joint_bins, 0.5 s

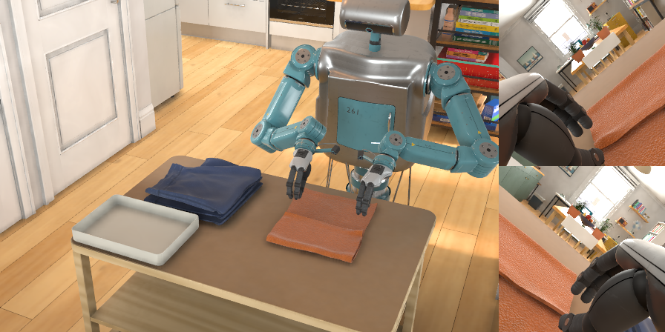R joints 50 16 -46 112 -7 -81 51, 609 -73 863, 43 5 -90, 90 -1 43, 26, tips 15 27 125, 21 67 125, 4 68 125. L joints 65 37 -64 116 7 -75 70, 610 127 862, 42 -6 -90, -91 1 -42, 26, tips 15 -26 124, 21 -67 126, 4 -68 125. Torso joints 198. Base. Camera 2146 480 1829, -80 -37 -47, -42 91 0

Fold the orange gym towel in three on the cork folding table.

131 130 129 142 142 105 126 106 128 123 128 128 134 128 128 133 128 131 130 131 141 144 110 124 105 128 133 128 128 123 128 128 122 128 128 128 128 128
